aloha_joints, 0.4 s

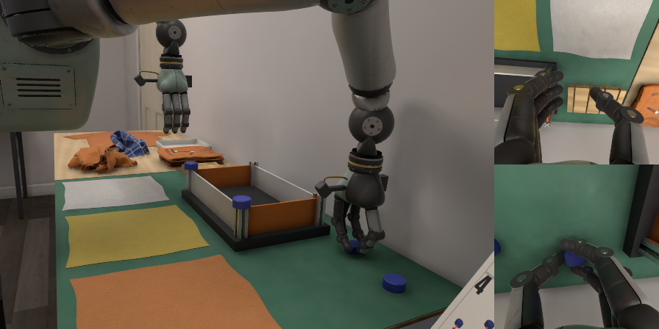R joints 101 41 -122 91 -61 9 50, 564 -273 19, 1 6 -100, 0 100 6, 28, tips 0 -25 143, 23 -13 140, 0 21 148, -23 -4 142. L joints 117 52 -101 144 -83 19 92, 345 214 186, 0 0 -100, 0 100 0, 39, tips 0 29 145, 23 -27 147, 0 -28 147, -23 -27 146. Torso joints 656. Base. Camera 65 -795 330, 44 87 -23, 90 -44 4
[2.050, 0.915, -1.755, 2.518, -1.455, 0.327, 1.599, 0.31, 0.000, 0.029, 0.145, 0.023, -0.027, 0.147, 0.000, -0.028, 0.147, -0.023, -0.027, 0.146, 1.756, 0.718, -2.136, 1.587, -1.073, 0.161, 0.870, 0.22, 0.000, -0.025, 0.143, 0.023, -0.013, 0.140, 0.000, 0.021, 0.148, -0.023, -0.004, 0.142, 0.656, 0.000, 0.000, 0.000]

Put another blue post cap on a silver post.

[2.050, 0.916, -1.755, 2.520, -1.455, 0.327, 1.600, 0.32, 0.000, 0.030, 0.145, 0.023, -0.028, 0.147, 0.000, -0.028, 0.147, -0.023, -0.027, 0.146, 1.816, 0.738, -2.110, 1.625, -1.136, 0.188, 0.881, 0.11, 0.000, 0.001, 0.132, 0.023, -0.007, 0.144, 0.000, -0.016, 0.130, -0.023, -0.009, 0.140, 0.656, 0.000, 0.000, 0.000]
